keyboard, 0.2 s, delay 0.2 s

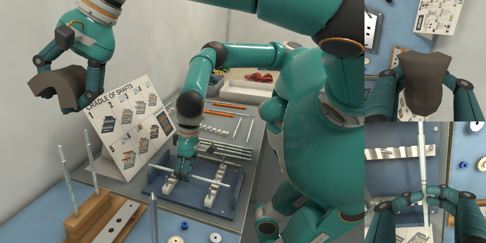R 19 469 590, -2 100 0, -38 -1 -92, 3, tips 0 -11 130, 12 9 131, -12 9 131. L -205 142 385, -51 86 -4, -85 -50 13, 25, tips 0 23 146, 12 -20 147, -12 -19 147. Base. Camera 554, 0 43 90, 100 -1 0

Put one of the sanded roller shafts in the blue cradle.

R> d2 f20 w1 x3 L> x4
